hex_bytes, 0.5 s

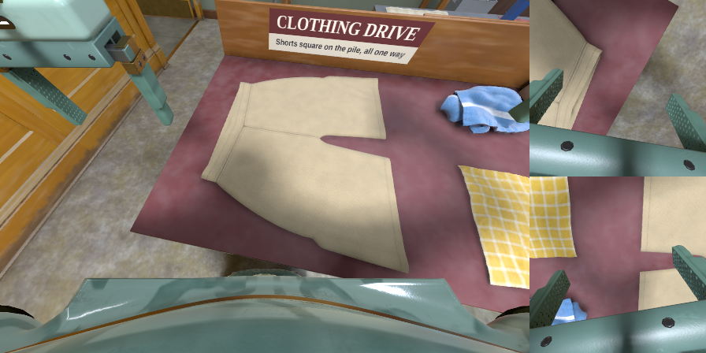R 381 152 172, 1 100 0, -100 1 0, 110. L -192 167 182, 0 100 1, -100 0 0, 110. Base. Head 0 62. Camera 408, 0 88 47, 100 0 0

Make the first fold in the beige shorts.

7A27697F57AC773874000800800800800800800000800800800800800
